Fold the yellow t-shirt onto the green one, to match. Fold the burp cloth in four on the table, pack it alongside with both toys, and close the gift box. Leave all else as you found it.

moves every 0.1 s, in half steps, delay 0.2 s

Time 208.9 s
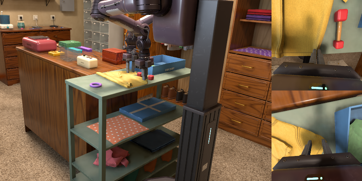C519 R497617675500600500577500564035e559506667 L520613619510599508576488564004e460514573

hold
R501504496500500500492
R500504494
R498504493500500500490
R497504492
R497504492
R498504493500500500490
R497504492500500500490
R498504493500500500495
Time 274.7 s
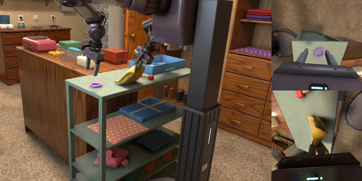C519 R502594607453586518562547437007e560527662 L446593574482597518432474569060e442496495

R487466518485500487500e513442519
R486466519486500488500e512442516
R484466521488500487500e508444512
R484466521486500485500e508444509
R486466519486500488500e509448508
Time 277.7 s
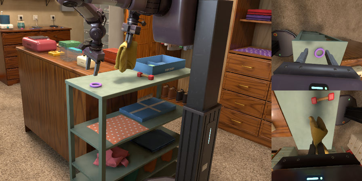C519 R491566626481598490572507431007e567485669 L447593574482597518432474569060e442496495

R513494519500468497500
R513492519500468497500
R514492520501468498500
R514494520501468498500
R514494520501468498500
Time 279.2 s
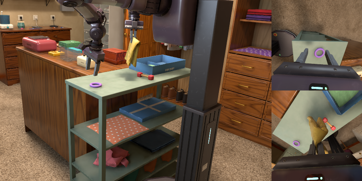C519 R500563643500599483599503515006e572474667 L447593574482597518432474569060e442496495

R516498527501466498500
R516498527501468498500
R516498527503468500500
R516498527503466500500
R516498527501466498500e491484489
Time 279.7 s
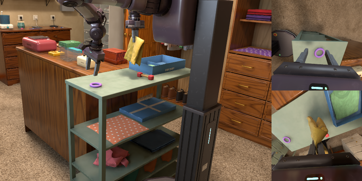C519 R503562651506599485590501544006e571472666 L447593574482597518432474569060e442496495

R515498529501468498500
R515498526501470498500
R511498515500480500500
R506498505
hold
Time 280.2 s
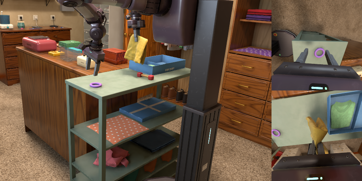C519 R507562659511599489572500570006e570468664 L447593574482597518432474569060e442496495

hold
hold
R509500514503486500500
R516500527503472500500
R518498531503468500500
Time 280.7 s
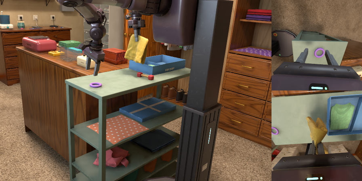C519 R507562659511599489570500572006e571468664 L447593574482597518432474569060e442496495

R518498531503468500500
R518498531503466500500
R518498531503466500500
R518498531506468500500
R516498530506468500500
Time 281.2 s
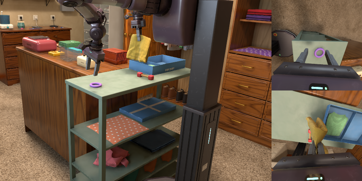C519 R511562668514599496546498589006e571465663 L447593574482597518432474569060e442496495

R516500530503468500500e498488493
R518498531503468500500e501490496
R518498531503466500500e506500502
R516500530503466500500e509510508
R515500532506468500500
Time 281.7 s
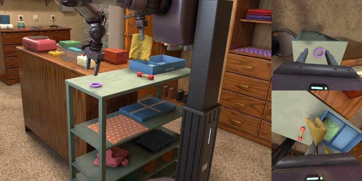C519 R515562677514599504516494598006e573462662 L447593574482597518432474569060e442496495

R516500533508470499500
R515500532508468499500e513504506
R515500532507468501500e518514513
R516502530507468501500e522518514
R516502530508468499500e522518514
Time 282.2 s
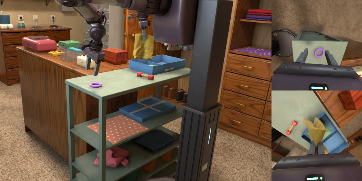C519 R518562686512598513485489598006e577463663 L447593574482597518432474569060e442496495

R515502532508468499500
R515500532508468499500e522510508
R513500530508468499500e528516511
R513500530507468501500e526514510
R513502530507468501500e529516509
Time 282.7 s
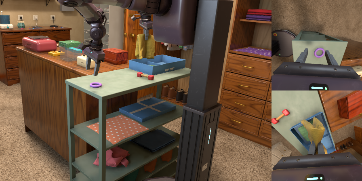C519 R522563695507597523456482588006e585466666 L447593574482597518432474569060e442496495

R513500530508470499500e529520509
R512500523507476501500e522520508
R507498514504484501500e513514506
R505498504e505508504
hold
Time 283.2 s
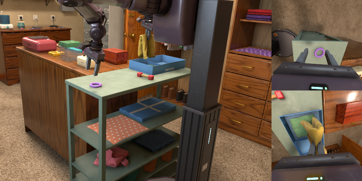C519 R525564703499595531434476571006e594471669 L447593574482597518432474569060e442496495

hold
hold
hold
hold
hold
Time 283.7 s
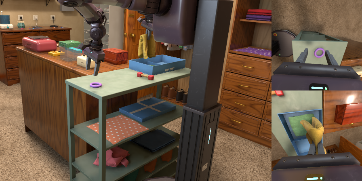C519 R525564704498595531432476569006e595472669 L447593574482597518432474569060e442496495

hold
hold
hold
hold
hold
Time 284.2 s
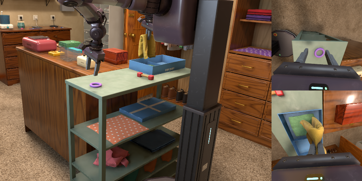C519 R525564704498595531432476569006e595472669 L447593574482597518432474569060e442496495

hold
hold
hold
hold
hold
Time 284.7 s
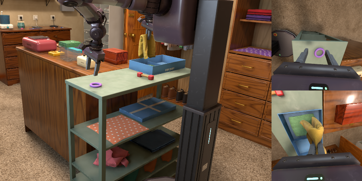C519 R525564704498595531432476569006e595472669 L447593574482597518432474569060e442496495

hold
hold
R500500500503498503500
R497502503508498507500e509516505
R495506506511500512500e518530510
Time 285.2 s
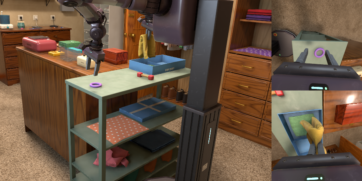C519 R525564704498595531432476569006e595472669 L447593574482597518432474569060e442496495

R493506508514500515500e521532510
R492506509514500515500e522532508
R492506509514500515500e519528506
R493506508515500513500e520526504
R492504506517498514500e520528504
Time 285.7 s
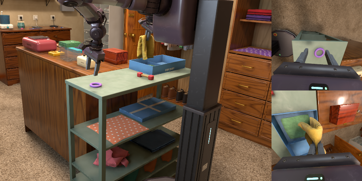C519 R523565706488591541435462566006e601479671 L447592574482597518432474569060e442496495

R491504508515498516500e519524503
R493504508514500515500e514518502
R496504505511500512500
R497500503508500507500
R499500502505500504500
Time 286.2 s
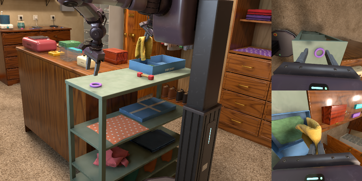C519 R521567708477582553441445559006e607485672 L447592574482597518432474569060e442496495

hold
hold
hold
hold
hold
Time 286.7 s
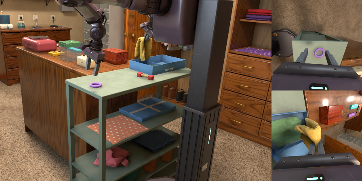C519 R520568709474579555443441557006e609486672 L447593574482597518432474569060e442496495

hold
hold
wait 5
R495496503
R488494511
R483494517
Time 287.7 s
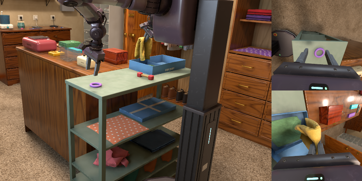C519 R520568709474579555443441557006e609486672 L447592574482597518432474569060e442496495

R479494521502500501500
R476494521
R477494523502500501500
R479492521503500503500
R479492521
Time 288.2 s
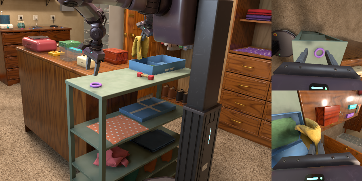C519 R514567715473579556443440557006e604485673 L447593574482597518432474569060e442496495

R477494523
R477494523502500501500
R477494520
R480498520503500503500
R484506515
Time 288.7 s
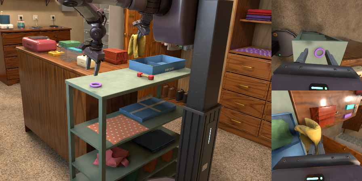C519 R507565722473578557444439556006e597485673 L447593574482597518432474569060e442496495

R489512512505500504500
R492520509506498505500
R496528505505498507500
R500528500503500505500
R505528497505500504500
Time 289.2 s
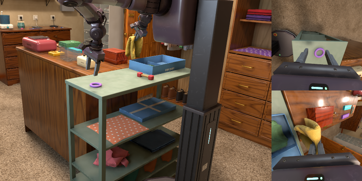C519 R503569726470575559446436554006e593487674 L447593574482597518432474569060e442496495

R509524492506500505500
R515520486505500504500e504506501
R519514482505500504500
R521512479505500504500
R523516477503500505500e523518501
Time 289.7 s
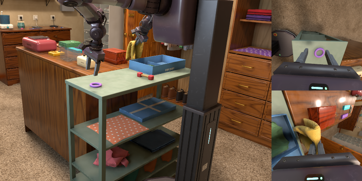C519 R505577724467571562448432552006e595490674 L447593574482597518432474569060e442496495

R523516477503500505500e530526499
R524514479505500504500
R524514479505500504500
R523514477505500504500
R520514477505500504500
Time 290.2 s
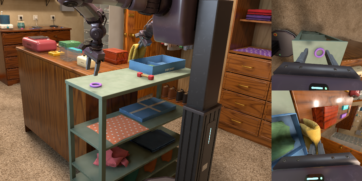C519 R511581718465568565451428549006e602494674 L447592574482597518432474569060e442496495

R523514477505500504500
R523514477505500504500
R523514477505500504500
R521514479e517514496
R524516479503500503500e524522494
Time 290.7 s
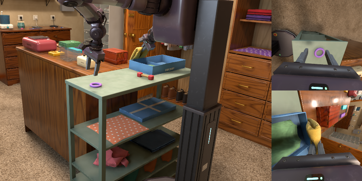C519 R516585712463564567454424546006e608497673 L447593574482597518432474569060e442496495

R524516479
R523514477502498504500
R521514479
R523516477503500503500
R523516477
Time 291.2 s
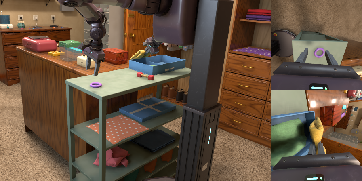C519 R522590707461562568456422545006e615500672 L447592574482597518432474569060e442496495

R523514477
R523514477502500501500e510512495
R524514476e512516495
R524514476e514512493
R517508483e504506498
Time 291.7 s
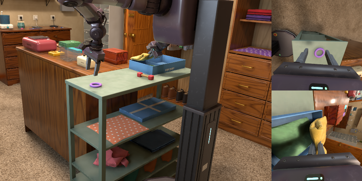C519 R528595701460560569457421544006e618502670 L447593574482597518432474569060e442496495

R512504489
R507502492
hold
hold
R501498498
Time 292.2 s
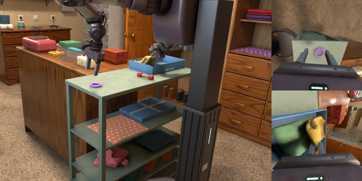C519 R531597697460560569457421544006e620504669 L447593574482597518432474569060e442496495

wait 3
R504500495
R507504492500500500500
R512508489498500499500
R515508486
R515510486498500499500
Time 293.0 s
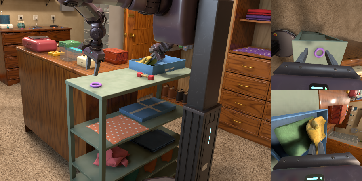C519 R532597697460561569456422544006e620504669 L447593574482597518432474569060e442496495

R515510486497500497500
R513512485497500497500
R512512486498500496500
R512512486498500496500e507510495
R512512486495500496500
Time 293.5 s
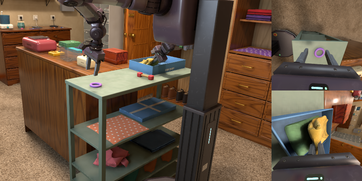C519 R536601693462563567455424546006e622504669 L447592574482597518432474569060e442496495

R515512486495500496500
R513510488497500497500
R511510491497500497500
R507506492
R504502495
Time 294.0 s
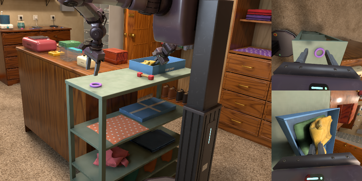C519 R539604690464567565452427549006e623506668 L447592574482597518432474569060e442496495

hold
hold
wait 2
R503502497498500499500
R504506495497500497500
R505510494495500496500
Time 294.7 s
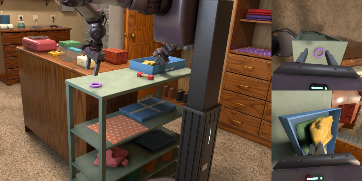C519 R539605690465568565451428549006e623506668 L447592574482597518432474569060e442496495

R505508494497500497508
R501502498
R499496502500500500520
R496492502
R496492502500500500530
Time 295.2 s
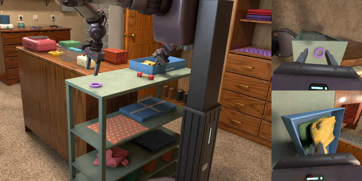C519 R539607689466570563450430551006e623507668 L447593574482597518432474569060e442496495

R497492503
R497492503501498498512
R501490496
R508488488500500500500
R513486482
